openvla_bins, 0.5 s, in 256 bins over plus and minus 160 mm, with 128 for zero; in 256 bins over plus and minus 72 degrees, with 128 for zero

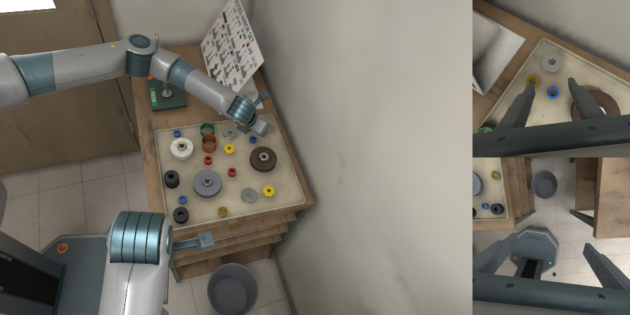R -147 240 635, -8 51 85, 7 86 -51, 128. L 73 -107 1170, 23 11 97, 80 54 -25, 65. Base. Camera 1020, 8 -51 -85

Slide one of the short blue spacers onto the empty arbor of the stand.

128 128 128 128 128 128 255 125 145 156 128 128 128 71 128 128 128
